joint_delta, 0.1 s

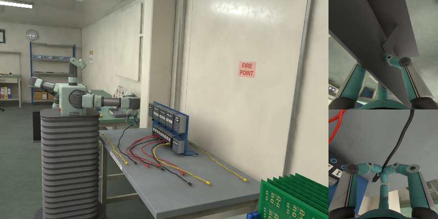R joints 89 19 -90 101 113 -103 3, 495 -17 103, 14 5 -99, -37 93 -1, 4, tips 0 -12 133, 8 6 132, -6 6 132. L joints 79 147 -107 112 -123 68 -136, -64 678 51, -2 25 -97, 3 -97 -25, 0, tips 0 7 146, 5 -6 146, -4 -6 145. Torso joints 375. Base. Camera -179 -2113 650, 40 90 -18, 91 -40 6

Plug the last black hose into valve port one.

R497521488487490502576496t500504497i496497498m501497498 L495503507505502503500557t500463468i460527451m538526454 T499 B500500500
